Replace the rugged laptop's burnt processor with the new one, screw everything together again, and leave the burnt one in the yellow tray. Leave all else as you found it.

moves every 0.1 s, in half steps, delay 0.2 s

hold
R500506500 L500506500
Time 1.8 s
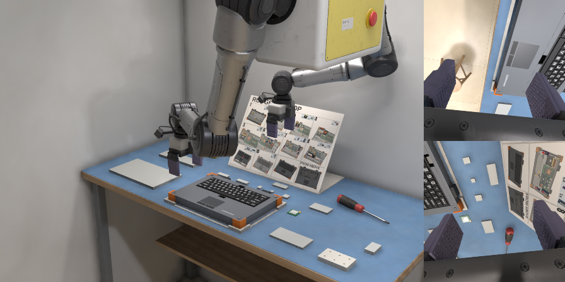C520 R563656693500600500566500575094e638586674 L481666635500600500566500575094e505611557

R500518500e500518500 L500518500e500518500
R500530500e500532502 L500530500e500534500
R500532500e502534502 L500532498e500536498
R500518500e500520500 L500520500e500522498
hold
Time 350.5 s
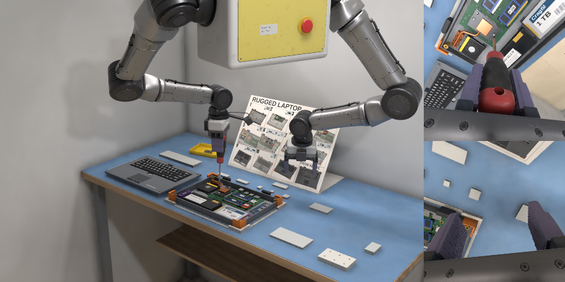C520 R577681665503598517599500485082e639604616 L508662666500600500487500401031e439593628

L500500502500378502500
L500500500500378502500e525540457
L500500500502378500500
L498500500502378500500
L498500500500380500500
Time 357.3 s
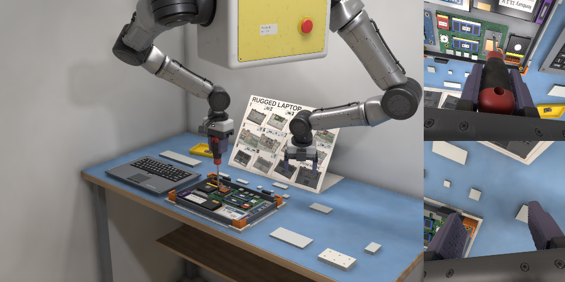C520 R577681665503598517599500485082e639604616 L507663667500600500417500555031e442570648

L502496500502380500500
L502498500500380500500e494542464
L502498502500378500500
L502500502502378500500
L502500500502378500500
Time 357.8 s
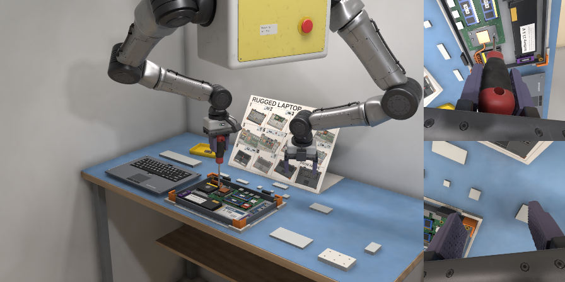C520 R577681665503598517599500485082e639604616 L508662666500600500414500449031e439582638

L500500500500378500500
L500500502500378500500
L500502502500378500500e513542460
L500502502500378500500
L500500502502378500500
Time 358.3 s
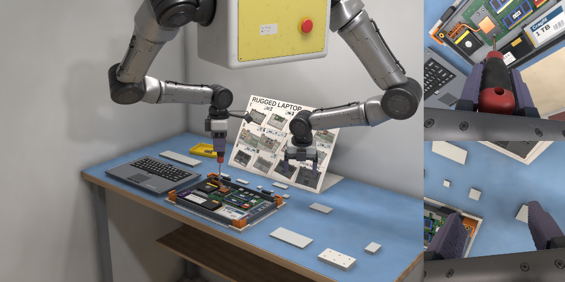C520 R577681665503598517599500485082e639604616 L508661667500600500509500400031e440595627

L500500500502378500500
L500500500500380500500
L498500500500380500500e531538458
L498500500500378500500
L498500500502378502500
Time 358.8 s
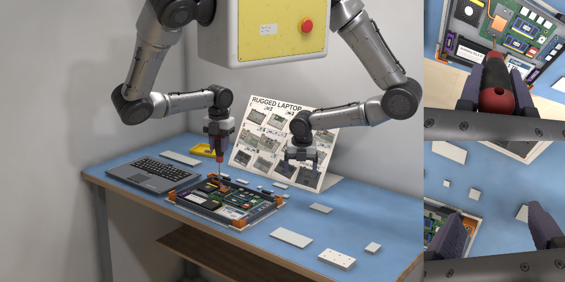C520 R577681665503598517599500485082e639604616 L508662667500600500594500465031e446606615

L500500500500378502500
L502500500500378500500e551532458
L500500498502378500500
L498500498502380502500
L500502498500380502500e566522460
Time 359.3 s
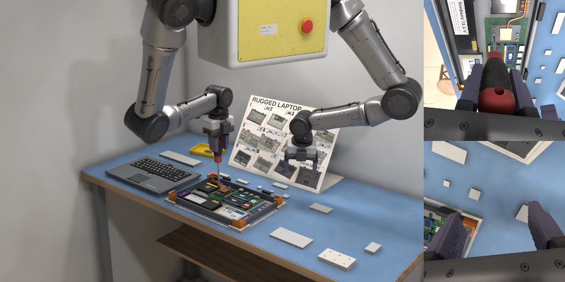C520 R577681665503598517599500485082e639604616 L507662667500600499571500570031e458616603

L502504500500380500500
L502506498502378500500
L502508496500386502500e573510467
L502504498500428502500
hold
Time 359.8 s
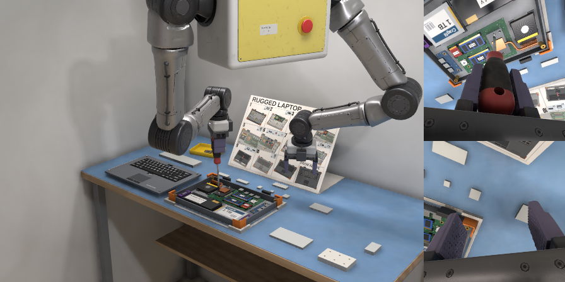C520 R577681665503598517599500485082e639604616 L507663667501600500468500595031e476622591

hold
hold
L500508500
L500514500
L500514500500510500500
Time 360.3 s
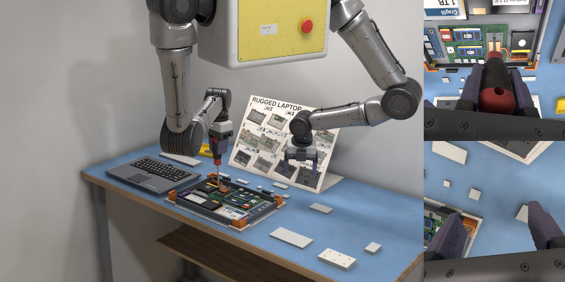C520 R577681665503598517599500485082e639604616 L507663667500600500440500580031e482622589

L500506502500526500500
L500502502500562500500
L500502502500600500500e435492528
L502502502500618500500
L500502502500622500500e426482539
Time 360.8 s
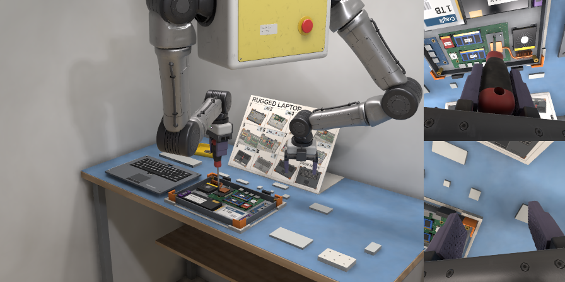C520 R577681665503598517599500485082e639604616 L507665667500600500459500591031e478622591

L502502500500622500500
L500502500500622500500
L502502500500622500500e439470546
L502502500500622500500
L502502500500622500500
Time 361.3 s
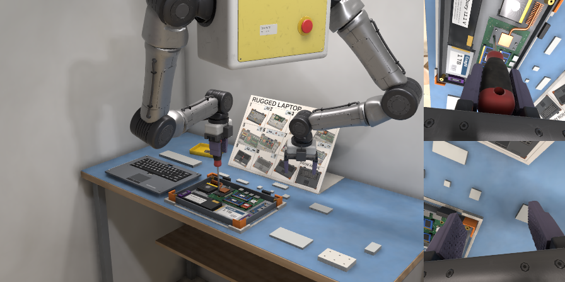C520 R577681665502598517599500485082e639604616 L507665667500600500564500577031e460617601

L502502500500622500500
L502502500500620500500e462460551
L502502500500620500500
L502502500500622500500
L502502500500622500500
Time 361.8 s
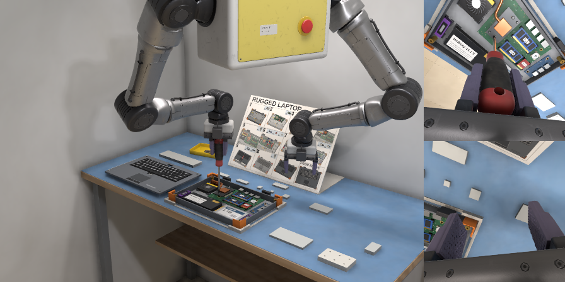C520 R577681665502598517599500485082e639604616 L508665667500600500597500476031e447608613

L502502498500622500500
L500502498500622500500
L500502498500622502500e488452548
L500502500500620502500
L500502500500620502500
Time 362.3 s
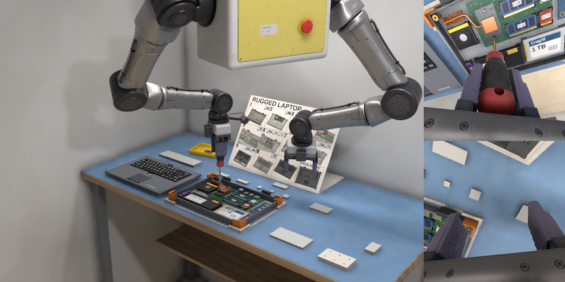C520 R577681665503598517599500485082e639604616 L508665667501600500520500402031e441597625

L500502500502622502500
L500502500502622502500
L500502500502622502500
L500502500500620502500e513452545
L500502500502620500500
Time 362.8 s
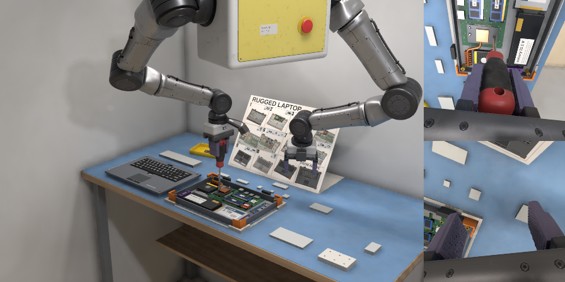C520 R577681665503598517599500485082e639604616 L508665667501600499420500439031e440585637

L500502502502622500500
L500502502502622502500
L502502502502622502500
L500502502502614500500
L500502502502572500500
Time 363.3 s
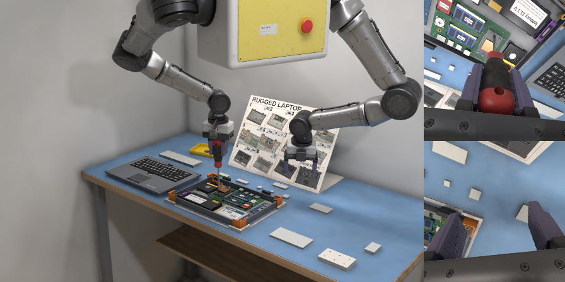C520 R577681665503598517599500485082e639604616 L507665667500600499411501545031e443572648

L502502500502526502500
L502502500502504502500
hold
hold
L500492502502490500500
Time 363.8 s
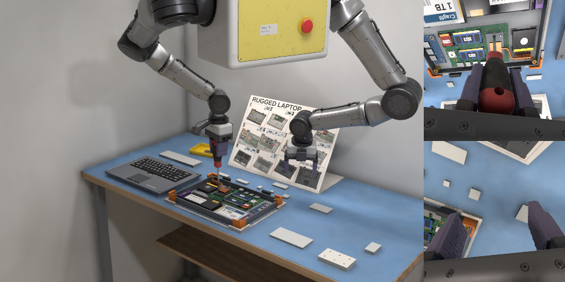C520 R577681665503598517599500485082e639604616 L507665666500600500448500585031e446566652

L500484500502476500500
L500484500500438500500
L502490500500400500500
L504494498500382500500
L504496498500378500500e484540470
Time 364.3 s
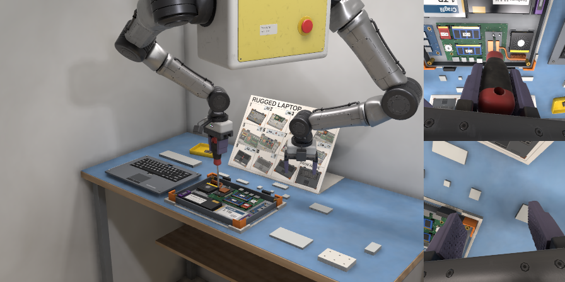C520 R577681665502598517599500485082e639604616 L507663667500600500430500572031e444567651

L502496500500378500500
L502496502502378500500
L502498500502378500500
L502500500500378500500
L502500502500378500500
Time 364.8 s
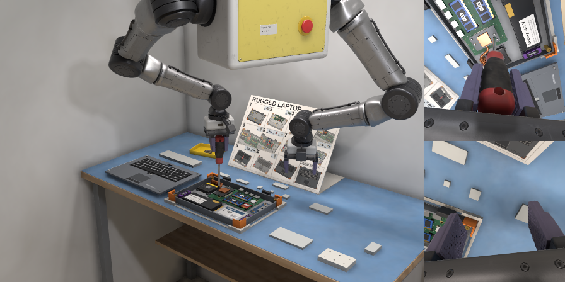C520 R577681665503598517599500485082e639604616 L508662666500600500405500469031e439578642

L500500502500378500500
L500500502500380500500
L500500502500378500500e507542461
L500500502502378502500
L500500502502378502500
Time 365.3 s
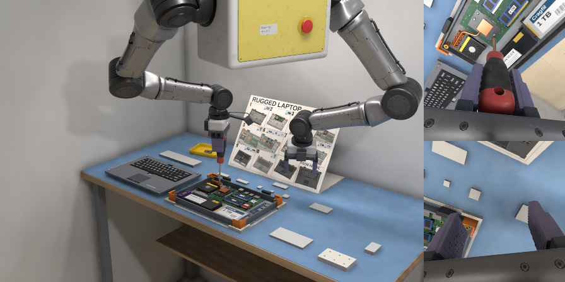C520 R577681665503598517599500485082e639604616 L508662667500600500487500401031e439591630

L500502500500380500500
L500500500500378500500
L498500500502378500500
L498500500502378500500e527538456
L498500500500380500500
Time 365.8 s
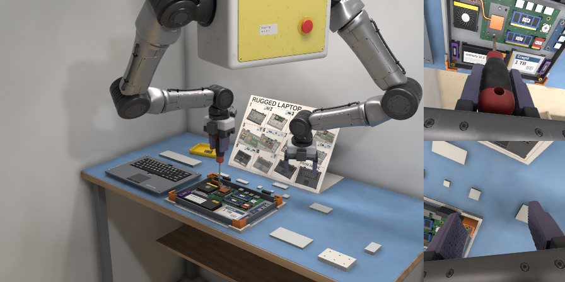C520 R577681665503598517599500485082e639604616 L508662667500600500584500445031e444603618

L500500502500380500500
L500500498500380500500
L500500498502378500500e549534454
L500500500502378502500
L500500498500378502500
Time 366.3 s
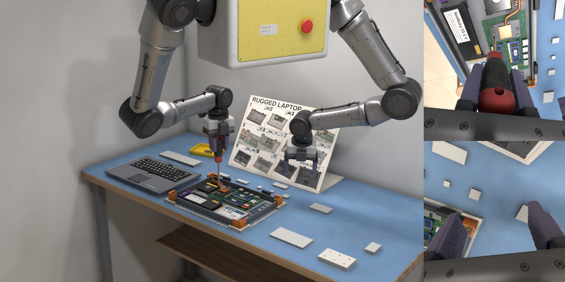C520 R577681665503598517599500485082e639604616 L507662667500600499586500552031e453614606

L500502498500380500500e563524458
L500506498502378500500
L500508498500378502500e572518463
L504506498500388502500e571512469
L502502500500430502500
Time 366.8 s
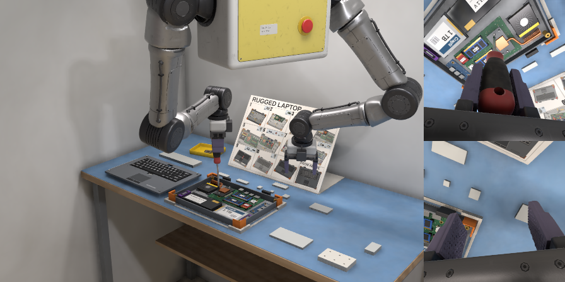C520 R577681665503598517599500485082e639604616 L507662667500600500490500599031e470621594

L500500500502474500500
hold
L500500500500500500500
hold
L502508502
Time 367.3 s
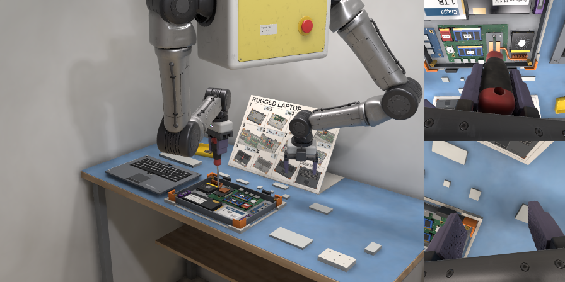C520 R577681665503598517599500485082e639604616 L507663666500600500440500580031e480622590

L500514502500502500500
L500512500500510500500
L500506500500526500500
L500502500500564500500
L502502502500600500500e433490530
